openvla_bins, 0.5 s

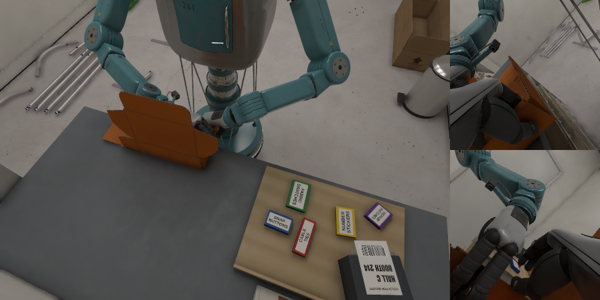R -52 -22 770, 51 73 45, 66 0 -75, 23, tips 16 32 123, 21 69 125, 4 70 126. L -40 -47 855, -9 56 82, 95 31 -11, 4, tips 18 -37 124, 21 -56 125, 5 -57 123. Base. Camera 1499, -3 -53 -85

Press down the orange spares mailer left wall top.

125 127 129 128 128 128 150 127 120 127 128 128 128 128 128 128 128 128 128 128 128 128 0 128 130 129 128 128 128 128 128 128 128 128 128
